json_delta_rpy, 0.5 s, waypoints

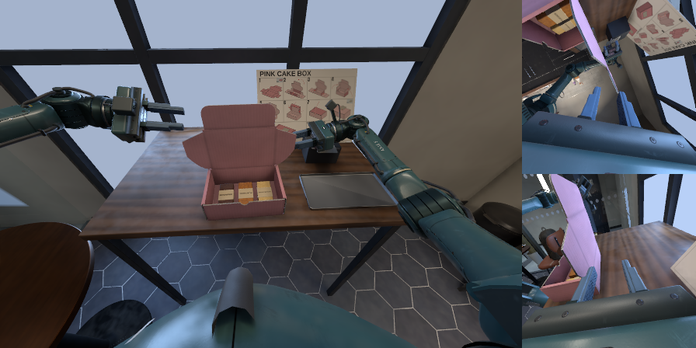R 590 -155 963, 3 98 -20, 100 -3 0, 46. L 527 145 1083, 7 -98 -17, 80 -4 60, 30. Base. Head -6 42. Camera 113 -9 1262, 74 -8 -67, -11 -99 0

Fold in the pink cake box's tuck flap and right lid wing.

{"right": {"position": {"x": -1.0, "y": 1.8, "z": -0.6}, "rotation": {"roll": -0.2, "pitch": 0.1, "yaw": -0.1}}, "left": {"position": {"x": 12.0, "y": -18.6, "z": 1.1}, "rotation": {"roll": -11.4, "pitch": 33.7, "yaw": -4.8}}, "base": {"forward": 0.0, "left": 0.2, "turn_left": 0.0}}
